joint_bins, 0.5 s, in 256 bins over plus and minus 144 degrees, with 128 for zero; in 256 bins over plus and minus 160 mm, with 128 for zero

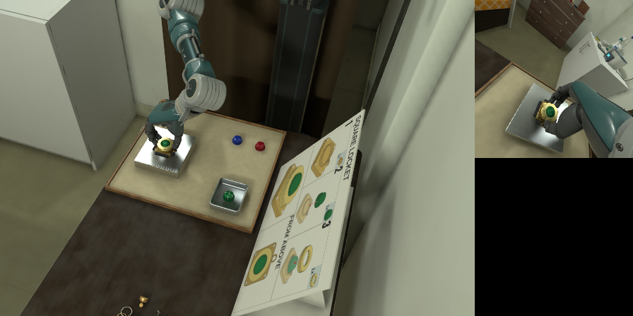R joints 38 13 -53 73 5 -111 123, 543 -126 59, 0 -1 -100, 7 -100 1, 36, tips 15 21 124, 24 72 126, 6 71 125, -10 43 56, -22 42 51. Torso joints 773. Base. Camera 1157 337 901, -59 -25 -77, -44 90 4

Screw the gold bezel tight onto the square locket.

128 129 128 129 128 129 127 109 127 117 130 129 135 129 128 134 129 128 128 128 128 128 128 128 128 128 128
